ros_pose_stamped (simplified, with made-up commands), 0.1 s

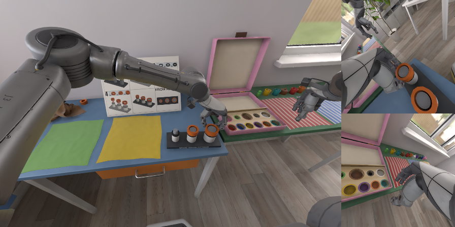R 443 -581 906, 0 0 -100, 71 -71 0, 50, tips 13 17 134, 25 84 135, 7 84 135, -11 44 71. L 482 -243 841, 1 -1 -100, 28 96 -1, 36, tips 15 -26 133, 26 -84 136, 6 -71 133, -11 -46 60. Base. Head -8 42. Camera 138 -16 1250, 73 -10 -67, -14 -99 0
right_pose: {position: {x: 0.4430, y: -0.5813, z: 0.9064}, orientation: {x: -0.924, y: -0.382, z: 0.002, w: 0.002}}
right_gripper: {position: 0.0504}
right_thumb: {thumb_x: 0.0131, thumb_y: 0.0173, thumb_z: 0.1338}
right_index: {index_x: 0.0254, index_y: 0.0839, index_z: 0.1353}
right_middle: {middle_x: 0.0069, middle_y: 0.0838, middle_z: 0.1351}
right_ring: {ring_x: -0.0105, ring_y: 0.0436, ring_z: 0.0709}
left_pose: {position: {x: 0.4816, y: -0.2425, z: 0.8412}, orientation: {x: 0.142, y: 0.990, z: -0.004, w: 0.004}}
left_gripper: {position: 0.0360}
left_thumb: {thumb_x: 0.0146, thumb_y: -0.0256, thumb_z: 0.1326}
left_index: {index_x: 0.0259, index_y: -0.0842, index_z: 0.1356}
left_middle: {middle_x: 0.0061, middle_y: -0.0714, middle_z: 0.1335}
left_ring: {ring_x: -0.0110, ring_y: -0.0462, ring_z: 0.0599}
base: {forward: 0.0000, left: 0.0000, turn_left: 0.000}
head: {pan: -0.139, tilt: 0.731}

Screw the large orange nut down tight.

right_pose: {position: {x: 0.4422, y: -0.5810, z: 0.9071}, orientation: {x: -0.924, y: -0.382, z: 0.001, w: 0.001}}
right_gripper: {position: 0.0507}
right_thumb: {thumb_x: 0.0133, thumb_y: 0.0166, thumb_z: 0.1338}
right_middle: {middle_x: 0.0075, middle_y: 0.0843, middle_z: 0.1353}
right_ring: {ring_x: -0.0105, ring_y: 0.0436, ring_z: 0.0706}
left_pose: {position: {x: 0.4789, y: -0.2397, z: 0.8413}, orientation: {x: 0.174, y: 0.985, z: -0.001, w: 0.001}}
left_gripper: {position: 0.0191}
left_thumb: {thumb_x: 0.0126, thumb_y: -0.0656, thumb_z: 0.1166}
left_index: {index_x: 0.0219, index_y: -0.0472, index_z: 0.1246}
left_middle: {middle_x: 0.0061, middle_y: -0.0564, middle_z: 0.1285}
left_ring: {ring_x: -0.0110, ring_y: -0.0461, ring_z: 0.0602}
base: {forward: -0.0001, left: 0.0000, turn_left: 0.000}
head: {pan: -0.136, tilt: 0.730}
